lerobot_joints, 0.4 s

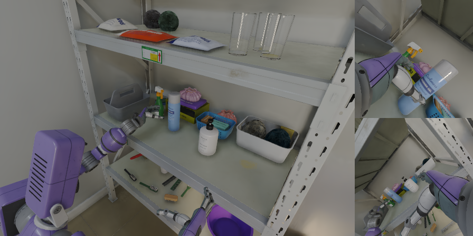R joints 49 67 56 118 -76 70 -100, 437 -341 1117, 42 90 -13, 91 -42 8, 96, tips 15 -36 107, 21 129 107, 4 130 108, -13 130 105. L joints 118 19 -36 73 5 -54 117, 834 144 1088, 84 -53 -10, -54 -83 -14, 94, tips 15 8 124, 21 -100 125, 4 -102 125, -12 -101 121. Torso joints 184. Camera 105 -577 1661, 67 54 -51, 64 -77 3
{"right_j1.pos": 48.8, "right_j2.pos": 67.3, "right_j3.pos": 55.5, "right_j4.pos": 118.0, "right_j5.pos": -76.3, "right_j6.pos": 69.6, "right_j7.pos": -100.4, "right_grip.pos": 100, "right_thumb_x.pos": 15.0, "right_thumb_y.pos": -36.3, "right_thumb_z.pos": 106.7, "right_index_x.pos": 21.2, "right_index_y.pos": 129.4, "right_index_z.pos": 107.3, "right_middle_x.pos": 3.8, "right_middle_y.pos": 130.0, "right_middle_z.pos": 108.5, "right_ring_x.pos": -12.7, "right_ring_y.pos": 130.5, "right_ring_z.pos": 104.7, "left_j1.pos": 117.6, "left_j2.pos": 19.0, "left_j3.pos": -36.3, "left_j4.pos": 73.3, "left_j5.pos": 4.5, "left_j6.pos": -54.1, "left_j7.pos": 117.1, "left_grip.pos": 98, "left_thumb_x.pos": 15.2, "left_thumb_y.pos": 8.4, "left_thumb_z.pos": 123.9, "left_index_x.pos": 21.0, "left_index_y.pos": -99.5, "left_index_z.pos": 125.0, "left_middle_x.pos": 4.0, "left_middle_y.pos": -101.6, "left_middle_z.pos": 125.3, "left_ring_x.pos": -12.5, "left_ring_y.pos": -101.5, "left_ring_z.pos": 121.4, "t1.pos": 184.2}

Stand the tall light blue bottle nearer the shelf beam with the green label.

{"right_j1.pos": 48.8, "right_j2.pos": 67.3, "right_j3.pos": 55.5, "right_j4.pos": 118.0, "right_j5.pos": -76.3, "right_j6.pos": 69.7, "right_j7.pos": -100.4, "right_grip.pos": 100, "right_thumb_x.pos": 14.7, "right_thumb_y.pos": -36.2, "right_thumb_z.pos": 106.2, "right_index_x.pos": 21.1, "right_index_y.pos": 129.9, "right_index_z.pos": 107.3, "right_middle_x.pos": 3.9, "right_middle_y.pos": 130.0, "right_middle_z.pos": 108.4, "right_ring_x.pos": -12.6, "right_ring_y.pos": 130.6, "right_ring_z.pos": 104.5, "left_j1.pos": 122.7, "left_j2.pos": 10.0, "left_j3.pos": -36.6, "left_j4.pos": 53.4, "left_j5.pos": -1.4, "left_j6.pos": -42.4, "left_j7.pos": 119.4, "left_grip.pos": 84, "left_thumb_x.pos": 15.3, "left_thumb_y.pos": -1.2, "left_thumb_z.pos": 124.8, "left_index_x.pos": 21.0, "left_index_y.pos": -94.8, "left_index_z.pos": 126.0, "left_middle_x.pos": 4.0, "left_middle_y.pos": -97.1, "left_middle_z.pos": 125.3, "left_ring_x.pos": -12.4, "left_ring_y.pos": -96.3, "left_ring_z.pos": 121.4, "t1.pos": 184.2}
